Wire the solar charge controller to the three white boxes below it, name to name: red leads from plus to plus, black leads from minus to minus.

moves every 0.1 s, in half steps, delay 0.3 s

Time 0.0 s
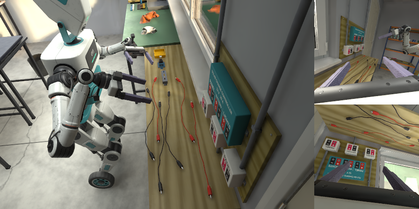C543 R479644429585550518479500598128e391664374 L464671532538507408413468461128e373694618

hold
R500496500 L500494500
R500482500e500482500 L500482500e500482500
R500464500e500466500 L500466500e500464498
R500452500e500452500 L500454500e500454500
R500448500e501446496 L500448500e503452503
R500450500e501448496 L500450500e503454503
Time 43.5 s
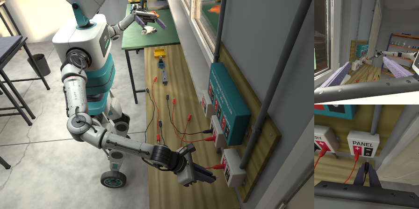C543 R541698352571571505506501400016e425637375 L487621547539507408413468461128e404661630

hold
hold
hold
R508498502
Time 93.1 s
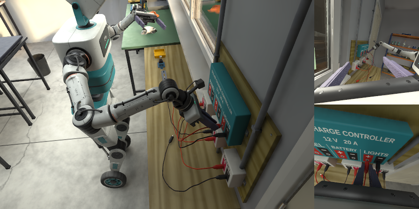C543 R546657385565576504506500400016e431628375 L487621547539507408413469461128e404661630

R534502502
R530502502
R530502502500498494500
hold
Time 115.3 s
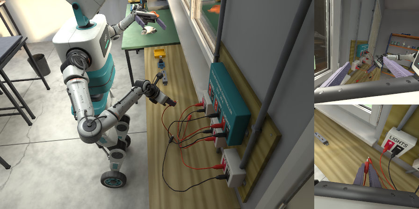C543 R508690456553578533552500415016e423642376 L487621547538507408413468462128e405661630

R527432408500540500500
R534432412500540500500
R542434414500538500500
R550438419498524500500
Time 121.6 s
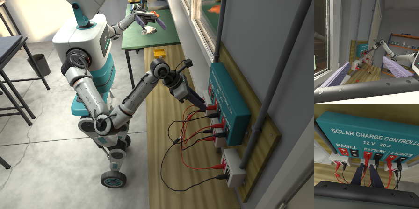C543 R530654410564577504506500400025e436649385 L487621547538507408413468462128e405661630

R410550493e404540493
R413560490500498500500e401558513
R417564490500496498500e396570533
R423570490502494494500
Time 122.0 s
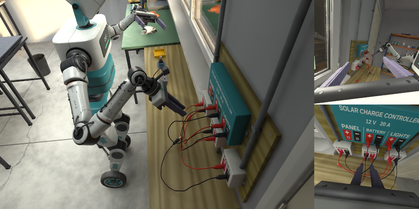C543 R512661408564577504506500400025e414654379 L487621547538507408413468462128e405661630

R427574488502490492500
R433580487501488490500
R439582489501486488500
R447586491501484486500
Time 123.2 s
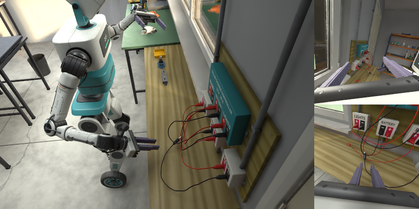C543 R487714407579551535541500409030e366681417 L487621547538507408413468462128e405661630

R552512529
R535504518
R514500507
R502500502500500500500
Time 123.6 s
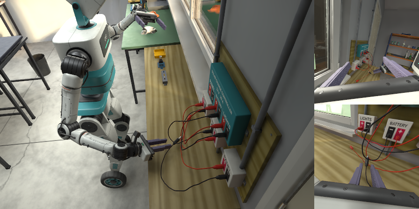C543 R500720415578543544549501413030e379686416 L487621547538507408413468462128e405661630

hold
hold
hold
hold
R506506504492508494500
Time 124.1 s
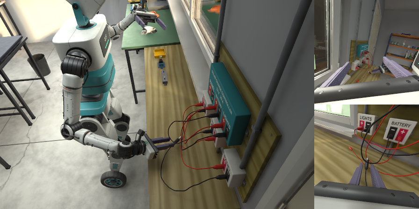C543 R502720416578544544549500413030e381687416 L487621547538507408413468462128e405661630

R512510509481516487500
R515512513479518485500
R517510511479516487500
R520510509488510493500
R520510507
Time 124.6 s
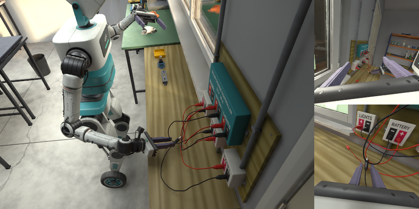C543 R504722417585542532540488409030e378689424 L487621547538507408413468462128e405661630

R514506505
R506504502
R502502500
R502500500
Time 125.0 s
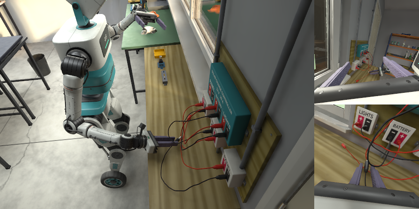C543 R508724419588540526536481409030e379690428 L487621547538507408413468462128e405661630

R500500500500500500470
R500500500
hold
hold
hold
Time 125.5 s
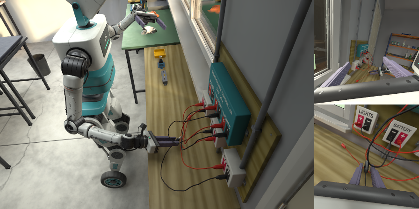C543 R509724419588540526536481409030e380690428 L487621547538507408413468462128e405661630

hold
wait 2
R488496495500494498500
R475494489502488498500
R461488488504480500500
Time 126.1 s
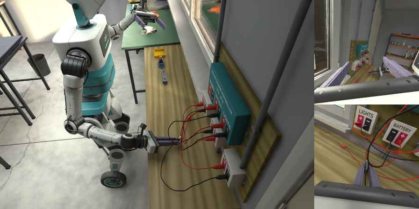C543 R509724419588540526536481409016e380690428 L487621547538507408413468462128e405661630

R452478492504472500500
R446462501504466500500
R446450509506464500500
R455436516506466504500
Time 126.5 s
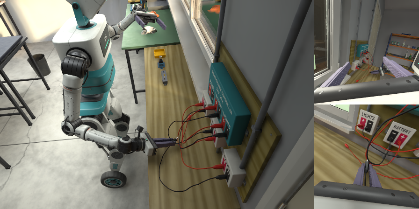C543 R502722417584539537546483413016e376687421 L487621547538507408413468462128e405661630

R467424524504472508500
R485418529503486514500
R504416530501500518500
R525414527497516520500e516478457
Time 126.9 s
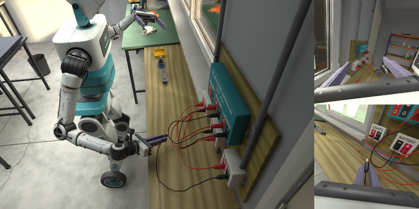C543 R492709419572539558566487426016e374681409 L487621547538507408413468462128e405661630

R543416524493526522500e536478452
R555420519493534526500e565472441
R561424513493540526500e595466435
R560432505493540524500
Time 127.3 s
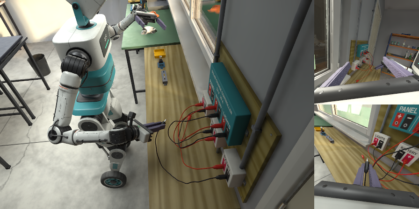C543 R495689426568552552563496422016e378675398 L487621547538507408413468462128e405661630

R558438501495536522500e621430434
R554446499497532520500e613404434
R548456494497528518500e598408455
R544462492497526516500e593442487
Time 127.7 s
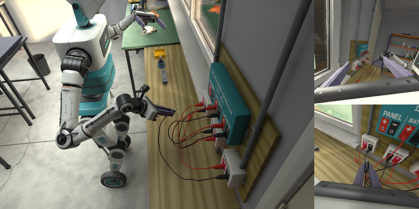C543 R507675428569566531542500409016e402664383 L487621547538507408413468462128e405661630

R546462494499524516500
R556458495499522516500
R564458493497520516500
R564468495497514512500
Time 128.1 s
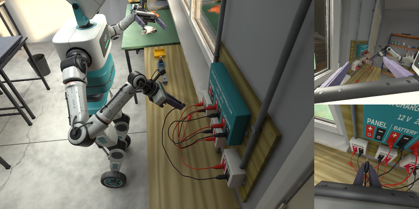C543 R519665426562577513519501402016e424650379 L487621547538507408413468462128e405661630

R560478499496510508500
R550490499
R536498500
R518502501500500498500
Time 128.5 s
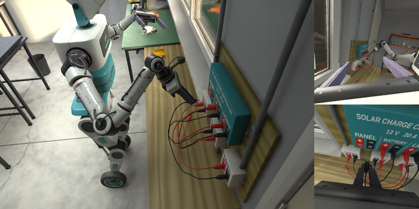C543 R531658425555583505508501400016e445646389 L487621547538507408413468462128e405661630

R506500500
hold
hold
hold
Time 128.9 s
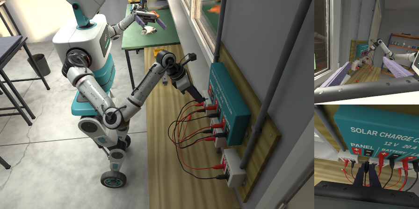C543 R537658425555584504507500400016e448646392 L487621547538507408413468462128e405661630

hold
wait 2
R506500502500500502500
R514500503500502502500
R516500505
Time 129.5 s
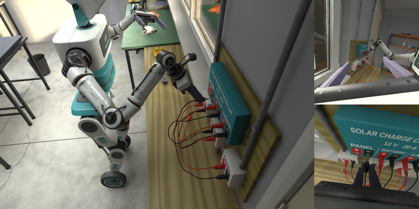C543 R537658425555584504507500400016e448646392 L487621547538507408413468462128e405661630

R514500503
R514498499
R514500499
R516500501
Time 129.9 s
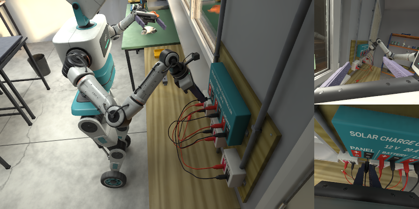C543 R541658426554584503506500400016e451645394 L487621547538507408413468462128e405661630

R520500503
R526498503
R530498502
R530500502
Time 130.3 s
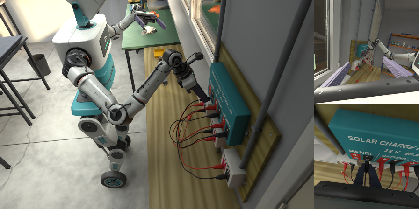C543 R543658426553585503506500400016e453644396 L487621547538507408413468462128e405661630

R530500500
R526500501
hold
hold
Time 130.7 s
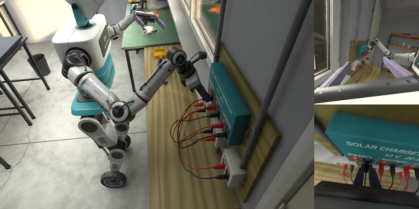C543 R545658426552586503506500400016e455643398 L486621547538507408413469462128e405661630

R508500500
R494500500
R492500500
hold
hold
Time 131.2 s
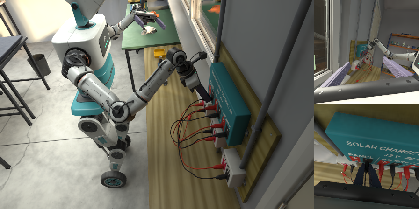C543 R545658426553585503506500400016e454644396 L487621547538507408413468462128e405661630

hold
R498498500500500500500
hold
hold
hold
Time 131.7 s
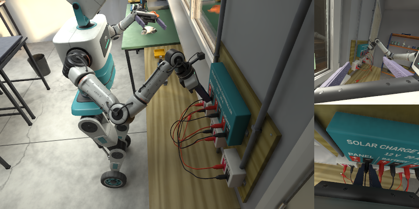C543 R545658426554584503505500400016e453644396 L487621547538507408413468462128e405661630

R500500500
hold
hold
hold
R498500500500500500510
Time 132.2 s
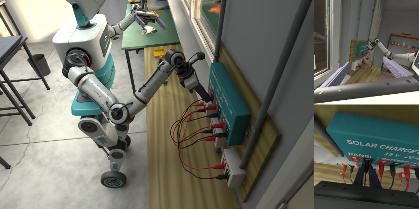C543 R545658426554584503505500400016e453644396 L487621547538507408413468462128e405661630

R500500500500500500509
hold
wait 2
R482488501
R458470502500500502500
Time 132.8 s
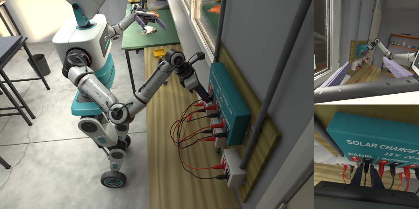C543 R545658426554584503505500400026e453644396 L487621547538507408413468462128e405661630

R434470505
R414488510500500500520e460496460
R407514517e443498451
R405532521e440506457
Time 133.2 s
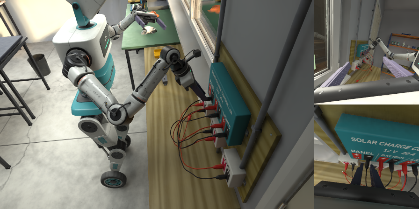C543 R537653427554584503505500400025e451644394 L487621547538507408413468462128e405661630

R409546527
R415556530
R424564534500494502500
R432572536500488500500
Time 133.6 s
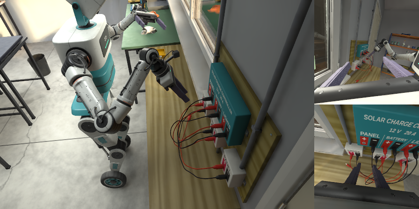C543 R517659431555584503505500400045e438645384 L487621547538507408413468462128e405661630

R444578541498482498500
R458584546498478498500
R476588549498476496500
R495590550498476496500
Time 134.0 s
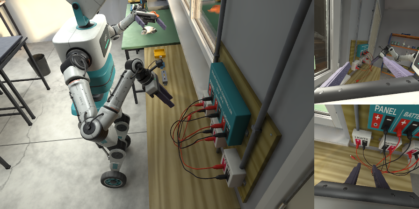C543 R501676441556583507515498401045e425649379 L487621547538507408413468462128e405661630

R515588551500476496500
R533584550500476494500
R549576550498476494500
R560570547498476494500
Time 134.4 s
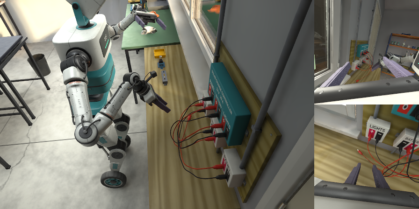C543 R500694450556582515531496405045e419657381 L487621547538507408413468462128e405661630

R568564543500476494500
R574560538500478494500
R574554534500478494500
R568548529502478494500
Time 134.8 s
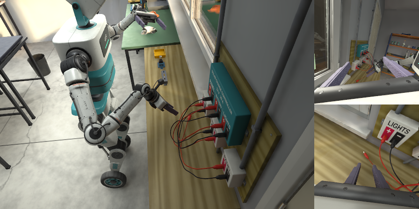C543 R512710461556579524547494412045e424666390 L487621547538507408413468462128e405661630

R555544521502482496500
R541538516500488496500
R527526511500494498500
hold
